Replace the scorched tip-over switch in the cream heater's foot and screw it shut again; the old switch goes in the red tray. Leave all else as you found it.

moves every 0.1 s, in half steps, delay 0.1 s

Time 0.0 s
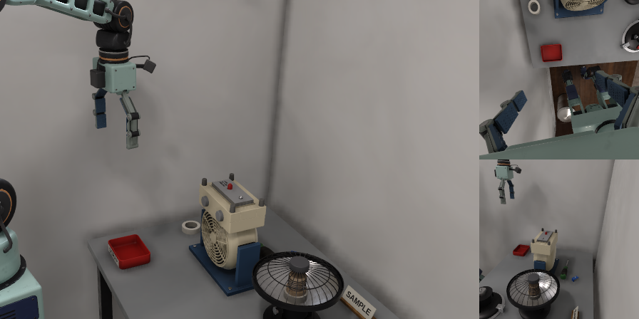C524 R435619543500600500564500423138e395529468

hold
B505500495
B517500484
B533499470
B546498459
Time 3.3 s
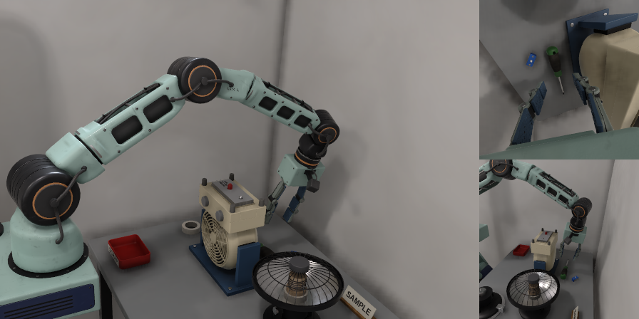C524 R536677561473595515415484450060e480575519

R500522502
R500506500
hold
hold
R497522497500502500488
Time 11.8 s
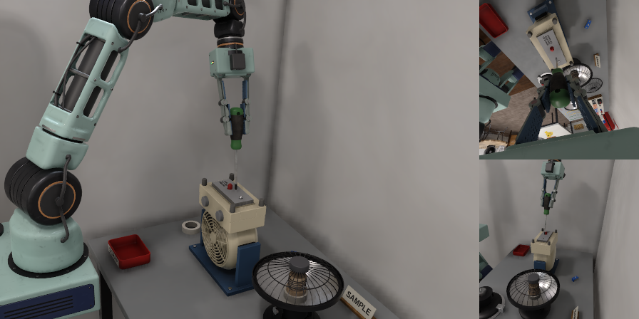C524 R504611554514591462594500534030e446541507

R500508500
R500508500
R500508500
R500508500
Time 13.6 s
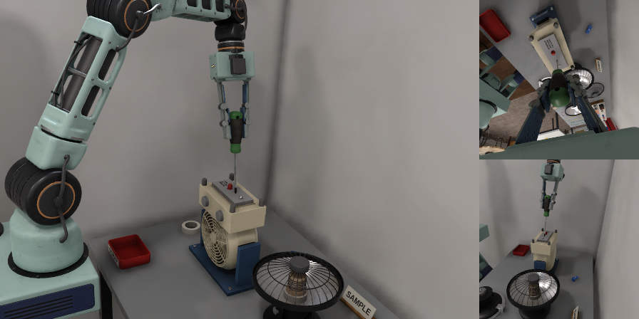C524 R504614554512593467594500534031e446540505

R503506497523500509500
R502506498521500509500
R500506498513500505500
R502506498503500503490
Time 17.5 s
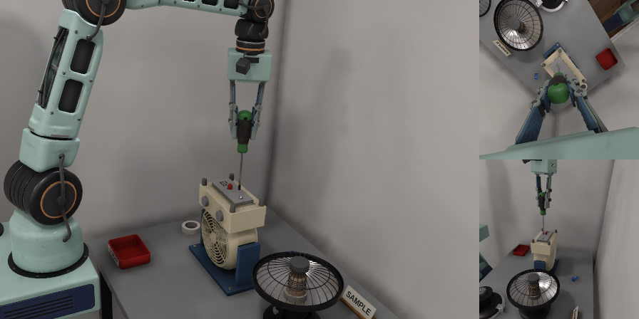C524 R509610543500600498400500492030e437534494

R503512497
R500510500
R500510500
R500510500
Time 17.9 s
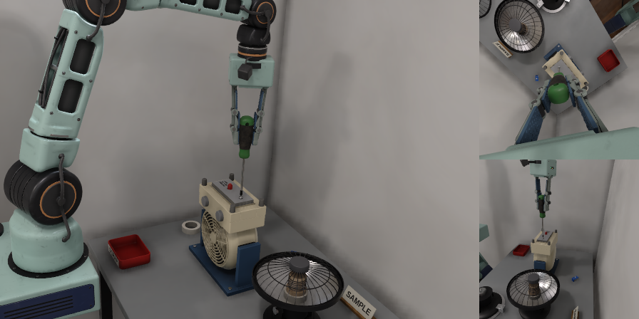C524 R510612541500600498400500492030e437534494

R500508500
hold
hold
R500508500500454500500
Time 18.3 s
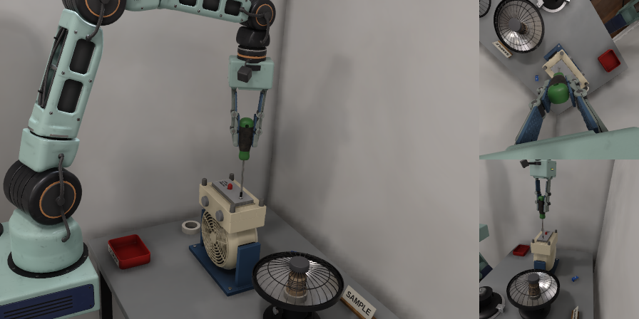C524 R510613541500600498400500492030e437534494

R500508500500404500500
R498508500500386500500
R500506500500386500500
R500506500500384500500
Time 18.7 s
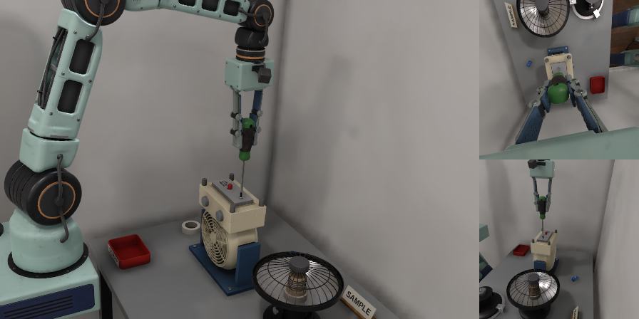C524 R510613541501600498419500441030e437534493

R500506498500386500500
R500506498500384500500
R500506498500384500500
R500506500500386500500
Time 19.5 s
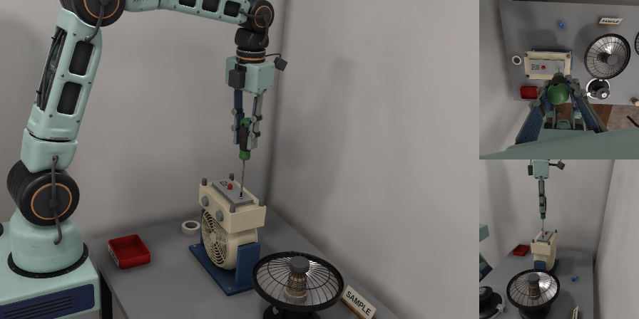C524 R510613540501600502579500439030e437533489

R502506500498384500500
R502506500500384500500
R502506500500384500500
R502506500500386500500
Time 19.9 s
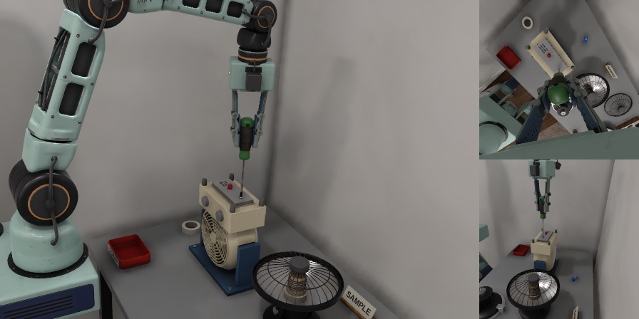C524 R510613540500600502600500510030e439533488

R500506500500384500500
R500506500500386500500
R500506502500388500500
R500506502498386500500
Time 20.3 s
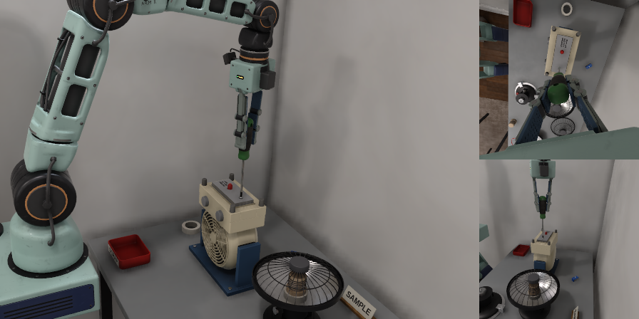C524 R510613541498600501548500588030e441534487

R500506502500392500500
R500506500500432500500
R502506500500476500500
hold
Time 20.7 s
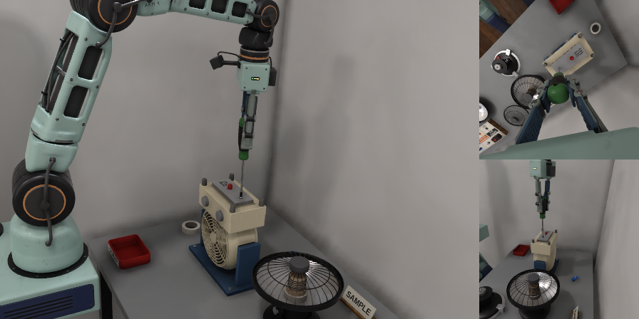C524 R510613541498600500489500599030e443534487

hold
R500494500
R498484500500508500500
R498484500500548500500
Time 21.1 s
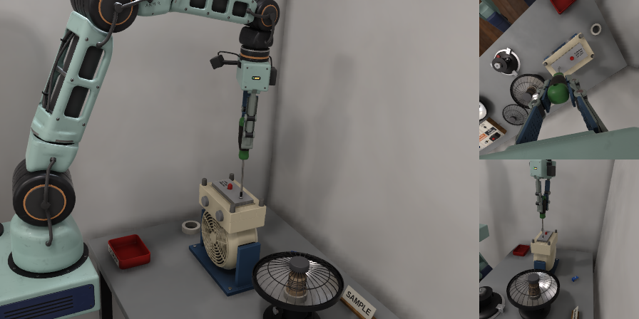C524 R510612541498600500488500599030e443534487

R498494500500590500500
R500500500500608500500
R500500498500612500500
R500500498500614500500
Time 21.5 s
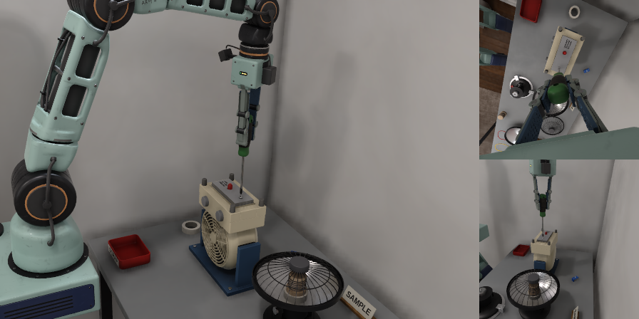C524 R510611541499600501553500585030e441534487

R500500500500612500500
R498500500500612500500
R498498500500614502500
R498498500500612502500
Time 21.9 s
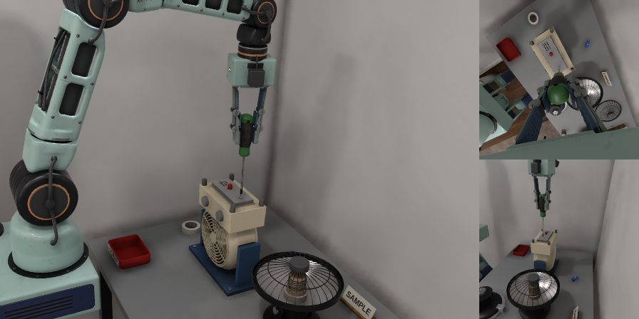C524 R510611541500600502599500515030e439533488

R500500500500616500500
R498500500500614500500
R498500500500612500500
R500500502500614500500
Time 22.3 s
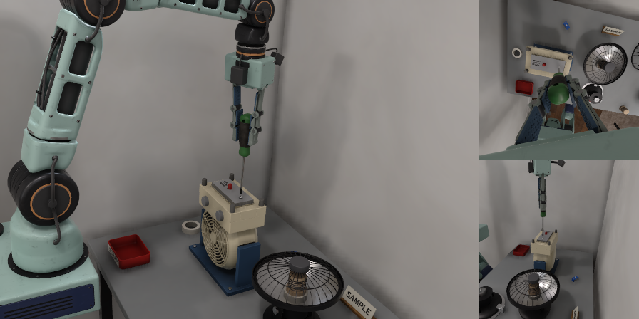C524 R509611540501600502575500434030e437533488

R500500502500612500500
R500500500500614502500
R500500500500616500500
R500500502500614500500
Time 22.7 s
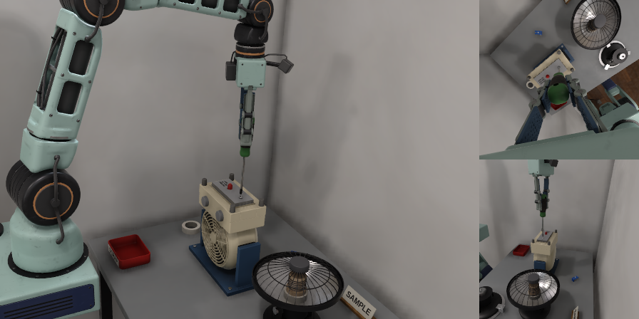C524 R509611541502600500499500400030e437533490

R500498502500614500500
R502500502500614500500
R500500500500614500500
R500500500500616500500
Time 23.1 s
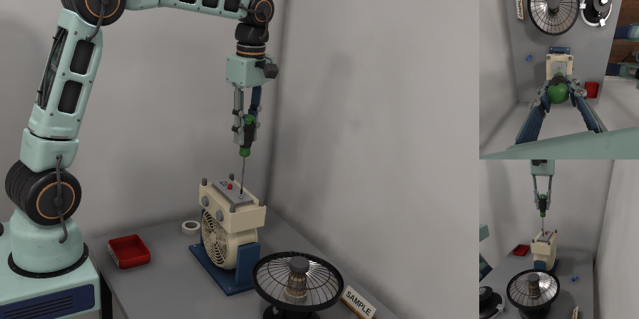C524 R510611541501600498424500435030e437533492

R502500500500606500500
R502500500500566500500
R500500500500522500500
hold
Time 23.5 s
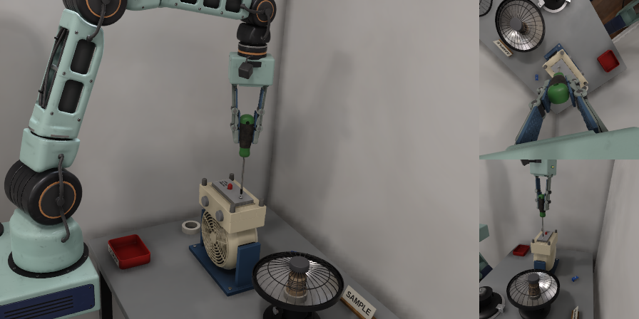C524 R510611541500600498400500492030e437534493

hold
R500504500
R498508500
R500514500
R500514500500492500500
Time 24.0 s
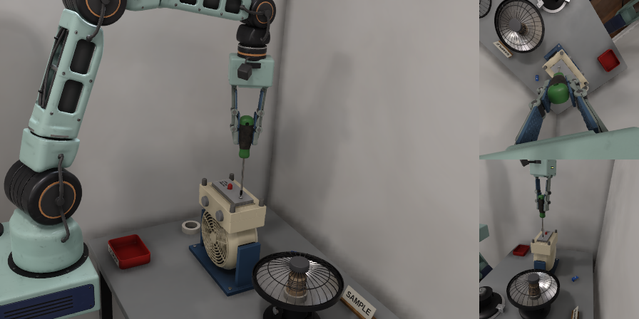C524 R510612541500600498400500493030e437534493

R500510500500452500500
R500508500500410500500
R500508500500390500500
R500508500500386500500
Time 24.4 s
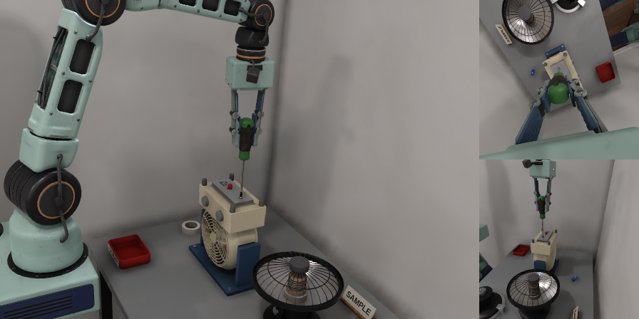C524 R509613541501600498409500459030e437534493

R500508500500384500500
R500508500500384500500
R502508500500386500500
R502508500500386500500
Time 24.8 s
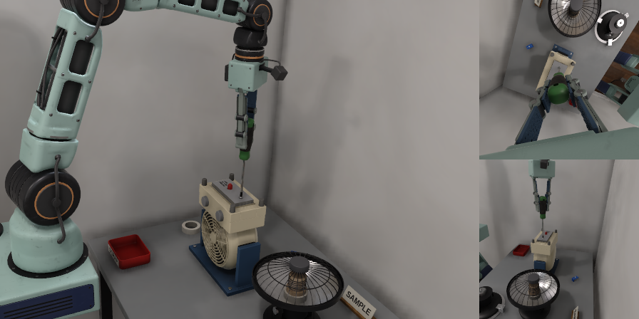C524 R509613541502600499472500404030e437533491

R502508500500384500500
R500508500500384500500
R500508500500384500500
R500508500500382500500
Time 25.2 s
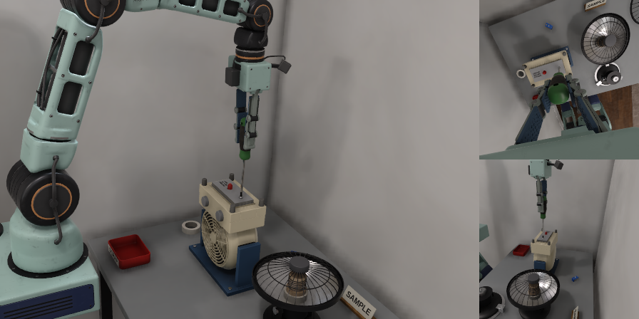C524 R509613541502600501554500416030e438533489

R502508500500384500500
R502508500500384502500
R502508500500384502500
R500508500500386500500
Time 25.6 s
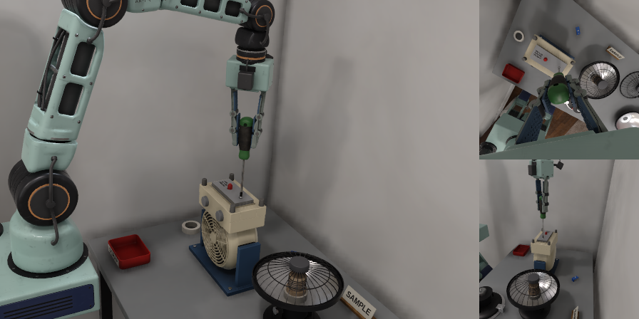C524 R510613541501600502597499477030e439533488

R500508500500384500500
R500508502500386500500
R500508502500384502500
R500508500500384502500
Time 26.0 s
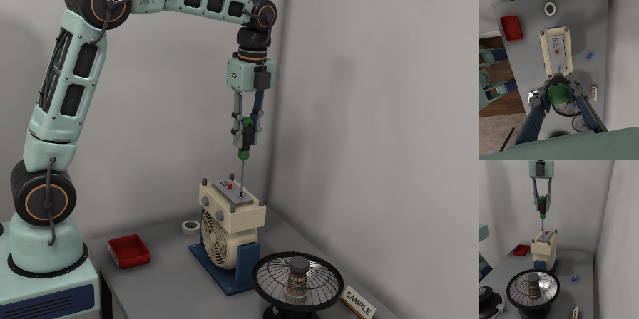C524 R510613541499600501573500568030e441534487

R500508500500386500500
R500506500500394500500
R500496500500434502500
R500486500500482502500
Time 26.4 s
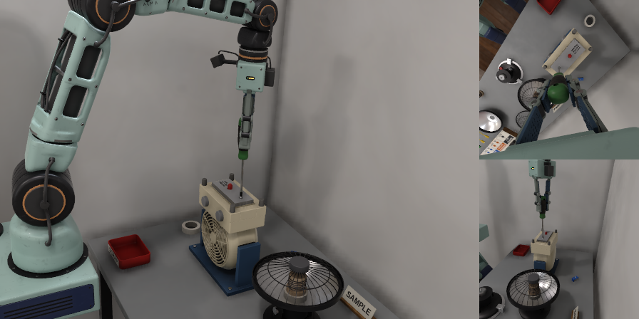C524 R510613541499600500499500600030e442534486

R498484500500542500500
R500492500500590500500
R500498500500608500500
R500500500500612500500
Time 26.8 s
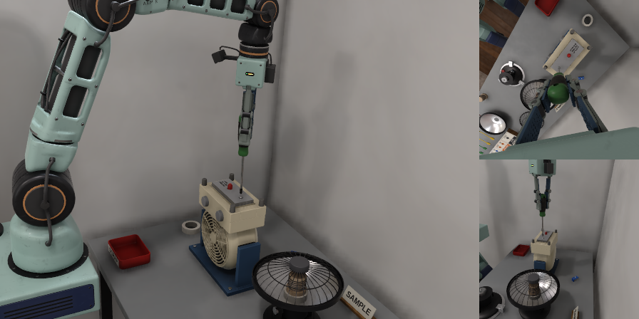C524 R510611541498600500513500599030e442534487

R498500498500612500500
R500500500500614500500
R500500500500612502500
R498500500500612502500
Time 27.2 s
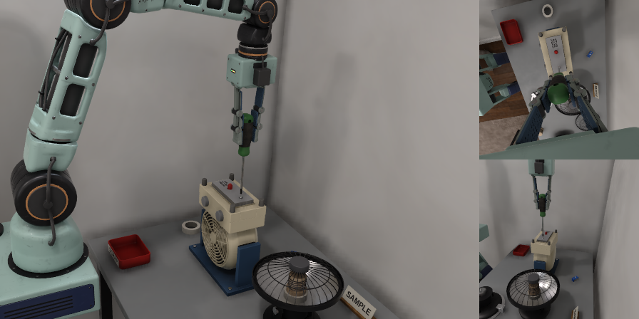C524 R510611541500600502589499545030e440533487

R498498500500616500500
R500498500498614500500
R500500500500614500500
R500502500500614500500
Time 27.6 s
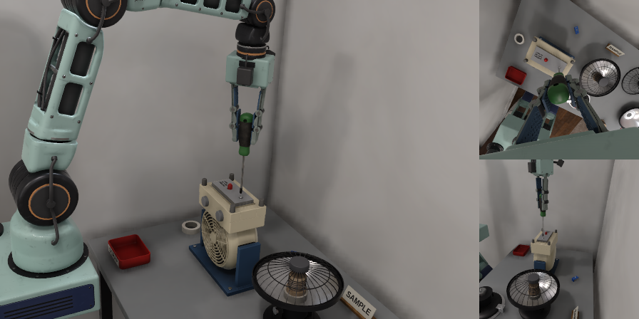C524 R510611541501600502593500462030e438533488

R498500500500612500500
R500500502500614500500
R500500502500612500500
R500498500500612500500
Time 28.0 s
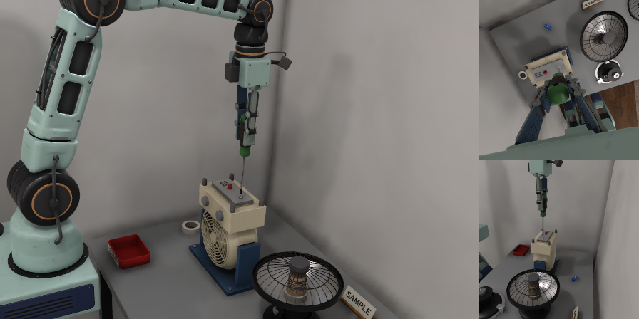C524 R509611541502600500530500405030e437533489

R500498500500614500500
R500500502500614500500
R500500500500614500500
R502500500500612500500
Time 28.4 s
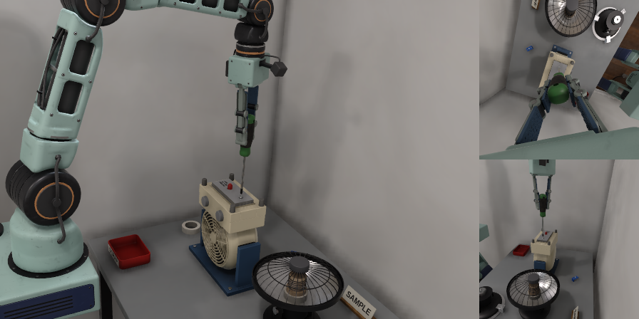C524 R509611541502600499447500415030e437533491

R502500500500612500500
R500500500500604500500
R500500500500564500500
R500500500500522500500
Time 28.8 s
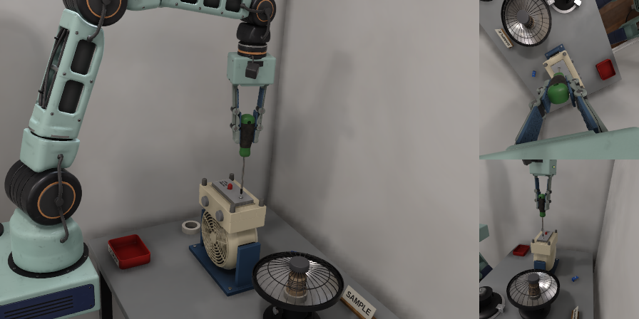C524 R510611541500600498403500474030e437534493

hold
hold
R500504500
R500508500
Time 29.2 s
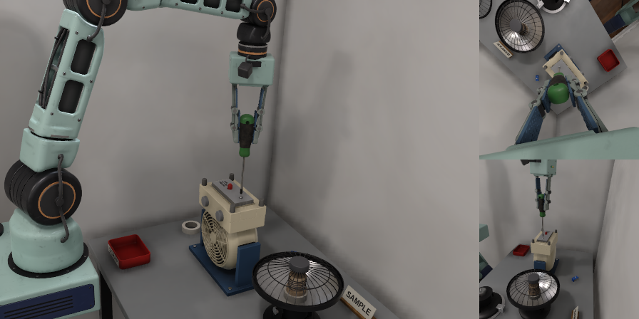C524 R510611541500600498400500493030e437534493

R500514500
R500514500500492500500
R500508500500452500500
R500508500500410500500
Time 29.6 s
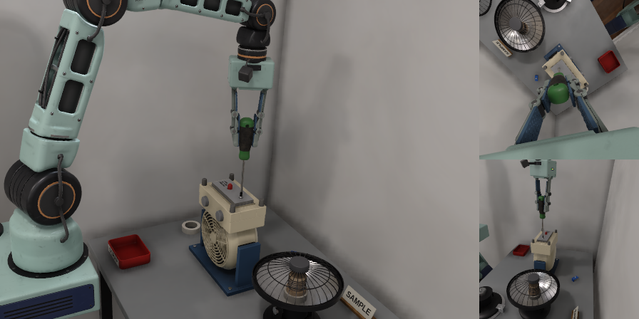C524 R510613541500600498400500490030e437534493

R500508500500392500500
R500508500502386500500
R500508500502382500500
R500508500500384500500
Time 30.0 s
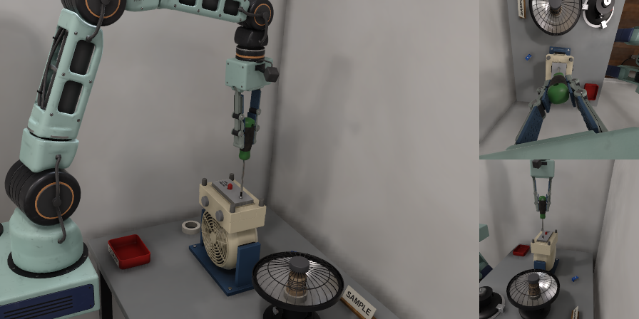C524 R510613541502600499443500418030e437533492

R500508502500384500500
R500508500500384500500
R500508500502384502500
R502508500502384502500
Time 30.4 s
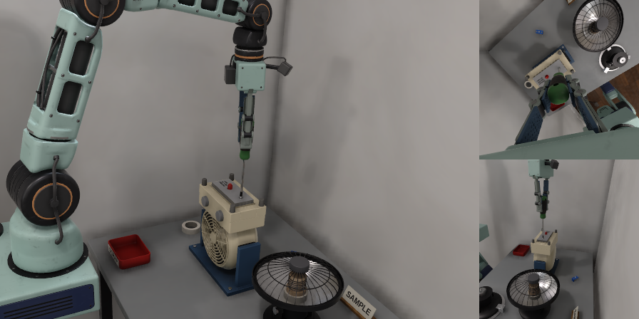C524 R509613541502600500526499403030e437533490

R500508502500386500500
R500508502500384500500
R500508500500386502500
R500508500502384502500
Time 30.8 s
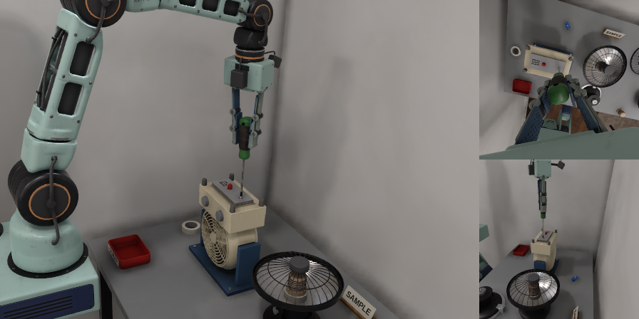C524 R510613541502600501590499456030e438533488

R500508500502384502500
R500508500500384500500
R500508500500386502500
R500508500500386502500
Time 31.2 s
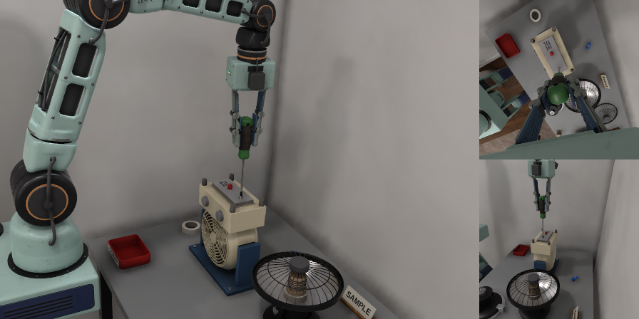C524 R510613541500600502591499541030e440533487

R500508500500384502500
R500508500500384500500
R500508500500386500500
R502506500500392502500
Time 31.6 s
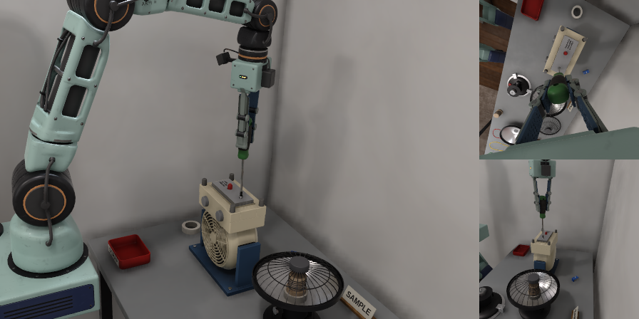C524 R510613541499600501538500592030e442534487

R502496500500432502500
R500486498500484500500
R498484498500544500500
R498492500500590500500
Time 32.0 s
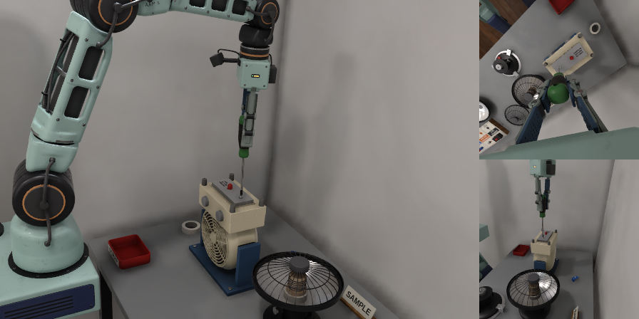C524 R510612541498600500490500600030e443534486

R500498500500610500500
R500500500500612500500
R498500500500614500500
R500500500500612500500
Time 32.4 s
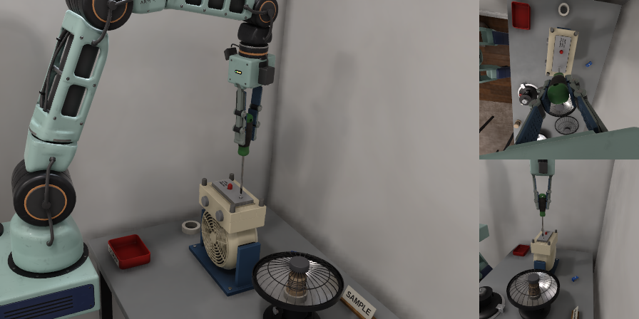C524 R510611541499600501562500579030e441534487

R500498500500614500500
R498500500500614502500
R498500500500614502500
R500500500500614500500
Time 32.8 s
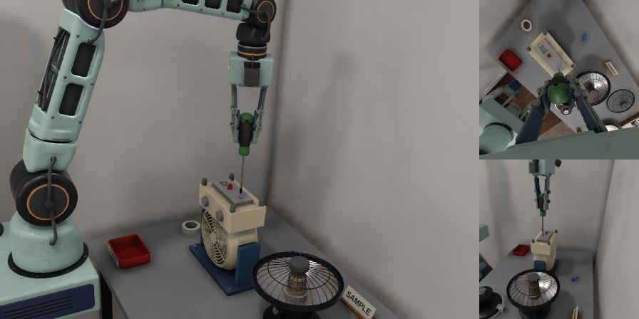C524 R510611541500600502600500504030e439533487

R500500500500612500500
R500500502500614500500
R500500502500616500500
R500500500500614500500
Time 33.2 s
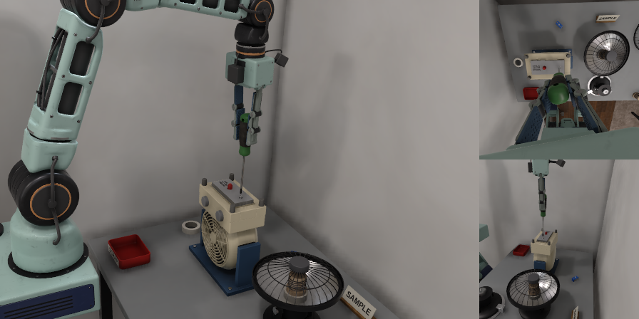C524 R509611541502600501560500420030e438533488

R500498500500612500500
R502498502500614500500
R502500502500614500500
R500500500500614500500
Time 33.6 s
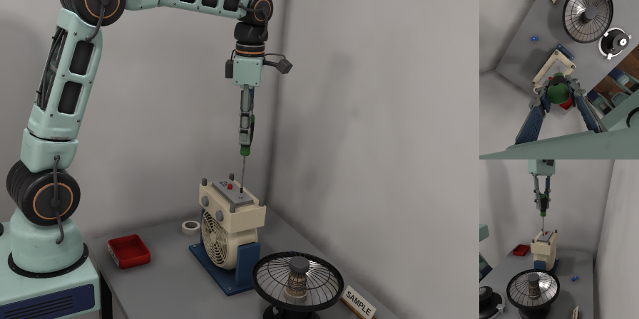C524 R510611541502600499478500402030e437533490

R500500500500616500500
R500500500500614500500
R502500500500612500500
R502500500500606500500
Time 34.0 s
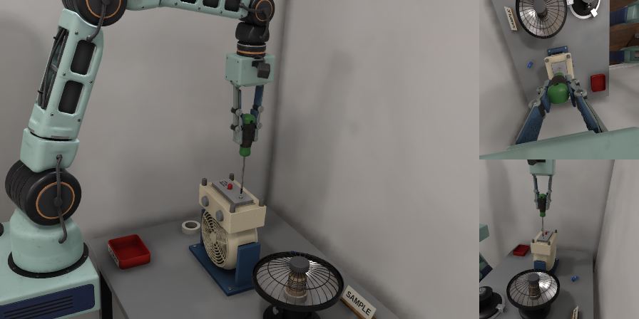C524 R510611541501600498411500454030e437533492

R500500498500566500500
R498500500500522500500
hold
R500500500
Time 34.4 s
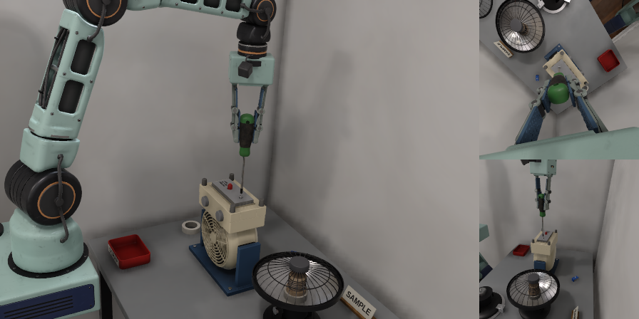C524 R510611541500600498400500492030e437534493

R500500500500500500500
R500504498
R500508498
R502512498
R502516500500494500500
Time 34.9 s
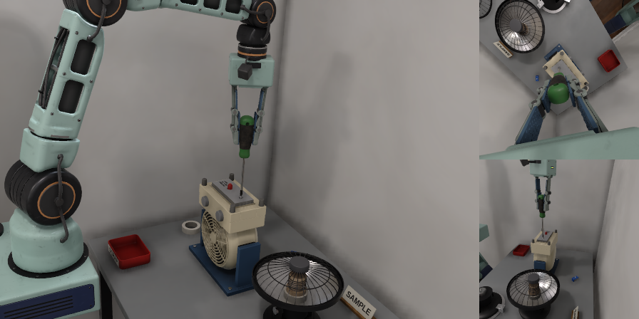C524 R510612541500600498400500492030e437534493

R500510500500454500500
R500508502500408500500
R500508502500388500500
R500508502500386500500
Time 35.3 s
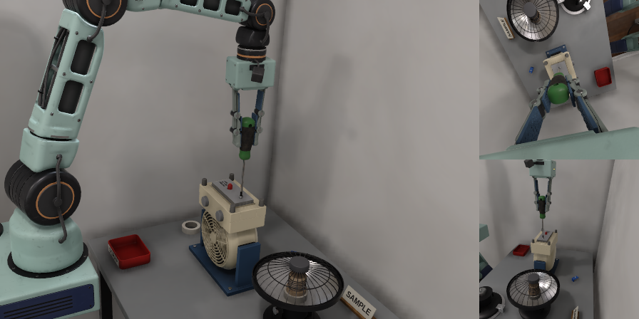C524 R510613541501600498414500449030e438534493

R500508500500386500500
R500508500500384500500
R500508500500384500500
R500508500500386500500
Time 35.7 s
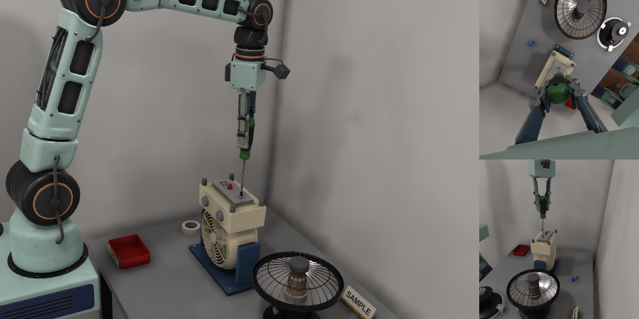C524 R510613541502600499472500404030e438533490

R500508500500386500500
R500508500500384500500
R500508500500384500500
R500508502500382500500
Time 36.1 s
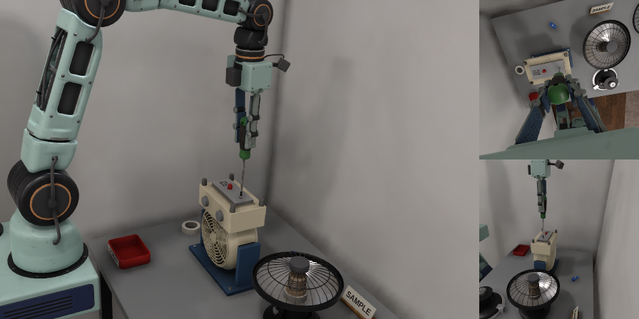C524 R510613541502600501564500423030e438533489

R500508502500386500500
R500508500500384500500
R500508500500386500500
R500508500500384500500
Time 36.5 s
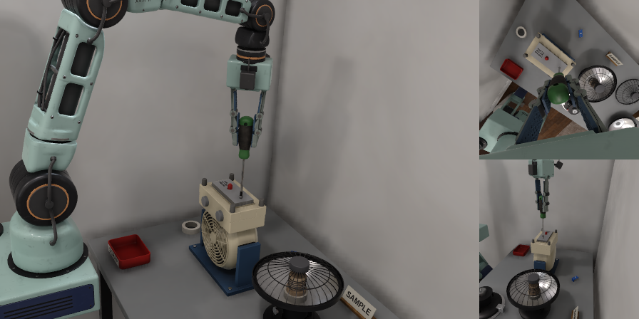C524 R510613541501600502599499487030e439533487

R500508500498384500500
R500508500498386500500
R502508500498382502500
R502508500500384502500
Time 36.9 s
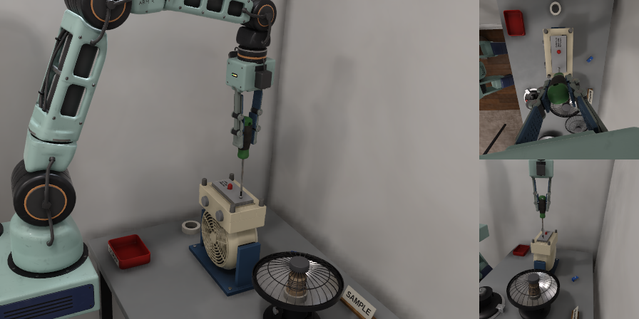C524 R510613541499600501566499575030e440533487

R500508500500384500500
R500506500500392500500
R500496500500432500500
R500486500500484500500
